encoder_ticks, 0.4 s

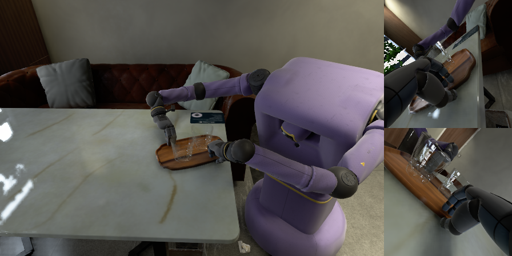R joints 75 61 -40 79 122 -73 -66, 638 -357 19, 16 34 -93, 30 88 37, 15, tips 15 27 104, 26 57 106, 7 57 106. L joints 92 0 -63 70 98 -63 -46, 577 -152 19, -4 -33 -94, 21 92 -33, 16, tips 18 -25 104, 26 -57 106, 7 -57 106. Torso joints 83. Camera 1122 317 596, -57 -63 -53, -74 68 -1
2902,2746,1590,2947,3431,1219,1294,15,15,27,104,26,57,106,7,57,106,3098,2043,1329,2840,3163,1330,1527,16,18,-25,104,26,-57,106,7,-57,106,83

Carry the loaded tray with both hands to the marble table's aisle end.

2934,2777,1613,2950,3445,1166,1321,67,19,-6,104,26,77,107,7,77,107,3125,2098,1356,2935,3171,1298,1598,60,16,0,105,26,-78,107,7,-78,107,83
